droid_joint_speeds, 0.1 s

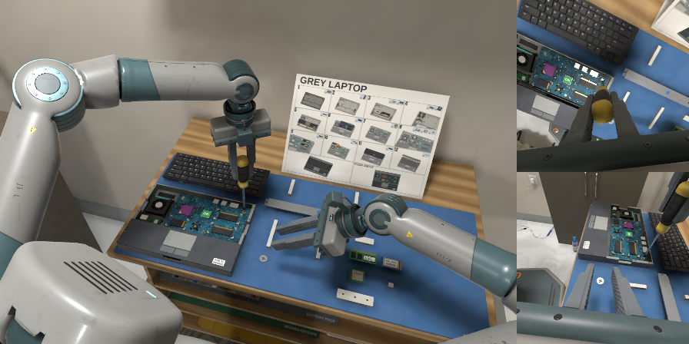R joints 84 75 -87 131 -66 42 -35, 467 -183 940, 15 78 -61, 98 -19 -1, 32. L joints 119 1 -114 77 125 -77 88, 614 -81 1002, 0 0 -100, 38 -92 0, 29. Torso joints 608. Base. Camera -56 -180 1696, 69 6 -72, 8 -100 0

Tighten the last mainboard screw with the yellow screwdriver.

[0.00, 0.00, 0.00, 0.00, 0.00, 0.00, 0.00, 0.75, -0.02, -0.03, -0.09, -0.01, 0.03, 0.06, 0.29, 0.85, 0.002, 0.000, 0.000, 0.00]
